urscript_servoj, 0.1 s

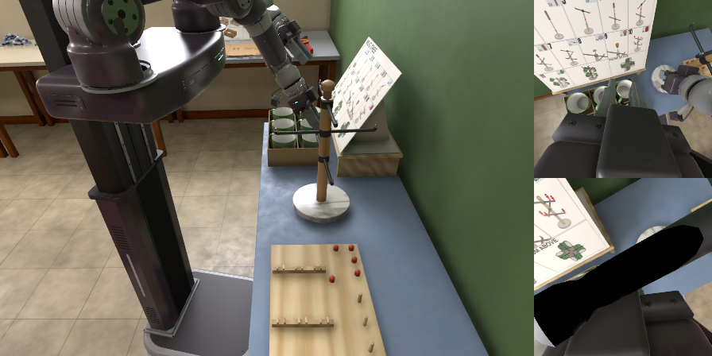R joints -67 73 26 45 -55 42 118, 376 244 203, 56 -9 -83, -12 -99 3, 12. L joints 71 30 33 111 -92 -45 8, 307 432 352, 68 -18 -71, -25 -97 1, 26. Torso joints 936. Base. Camera 446 -699 686, -20 79 -58, 97 22 -4
servoj([-1.1672, 1.2828, 0.4459, 0.7791, -0.9626, 0.7292, 2.0510]) # right
rq_move(222) # right
servoj([1.2446, 0.5300, 0.5773, 1.9369, -1.6030, -0.7850, 0.1473]) # left
rq_move(184) # left
set_torso([0.936])
set_base([0.000, 0.000, 0.0000])

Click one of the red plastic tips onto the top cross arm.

servoj([-1.1599, 1.3081, 0.4382, 0.7690, -0.9504, 0.7179, 2.0355]) # right
rq_move(255) # right
servoj([1.2427, 0.5307, 0.5742, 1.9358, -1.6054, -0.7844, 0.1534]) # left
set_torso([0.935])
set_base([0.000, 0.000, 0.0001])
